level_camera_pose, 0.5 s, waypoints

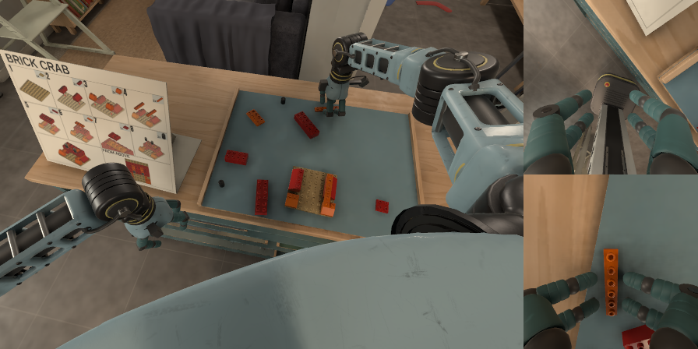R 225 609 555, 0 100 0, 7 0 -100, 27, tips 19 -22 109, 19 21 109, -19 21 109, -19 -22 109. L -225 551 138, 0 100 0, 80 0 60, 49, tips 18 33 131, 19 -33 131, -19 -33 131, -19 33 131. Base. Head -19 63. Camera 1447, 0 89 45, 100 0 0
R556652389500600500507500400027t500500500i500500500m500500500r500500500 L444638284500600500580500560049t500500500i500500500m500500500r500500500 B500500500 E500500

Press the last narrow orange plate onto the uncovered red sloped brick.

R556653389500600500507500400027 L444638284500600500580500560050i500500499m500499500r500501500
